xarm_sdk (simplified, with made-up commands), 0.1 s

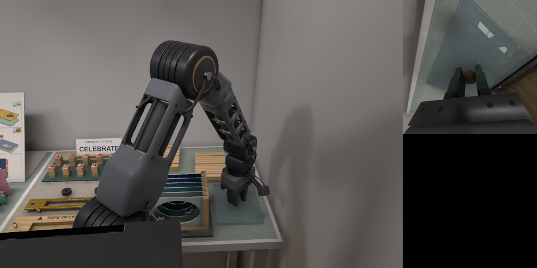R 360 -285 24, 1 -1 -100, -65 76 -1, 23. Camera -345 -112 632, 88 -8 -48, -9 -100 0
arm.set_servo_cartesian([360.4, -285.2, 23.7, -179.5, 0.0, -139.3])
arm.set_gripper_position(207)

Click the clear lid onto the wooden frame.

arm.set_servo_cartesian([360.4, -285.3, 31.1, -179.5, 0.0, -139.3])
arm.set_gripper_position(0)
